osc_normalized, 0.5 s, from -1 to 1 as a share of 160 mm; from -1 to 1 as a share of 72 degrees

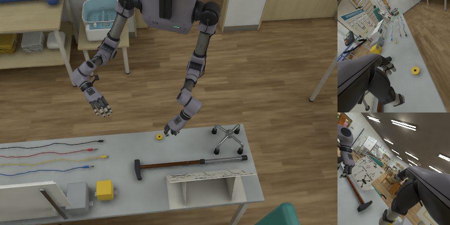R 579 -191 318, 33 47 -82, 47 67 57, 96, tips 15 -12 123, 26 105 124, 5 106 125, -16 106 122, -40 102 103. L 485 162 132, 0 0 -100, -68 73 0, 66, tips 14 -6 124, 24 -87 125, 5 -87 125, -11 -40 66, -27 -38 59. Base. Camera 1419 378 1669, -56 -15 -82, -28 96 1

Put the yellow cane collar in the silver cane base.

[0.000, 0.000, 0.000, 0.000, 0.000, 0.000, -1.00, 0.000, 0.000, 0.000, 0.000, 0.000, 0.000, 0.000, 0.000, 0.000, 0.000, 0.000, 0.000, 0.000, 0.000, 0.000, 0.005, -0.032, -0.001, 0.004, 0.000, -0.012, -0.39, 0.000, 0.000, 0.000, 0.000, 0.000, 0.000, 0.000, 0.000, 0.000, 0.000, 0.000, 0.000, 0.000, 0.000, 0.000, 0.000, 0.000, 0.000]
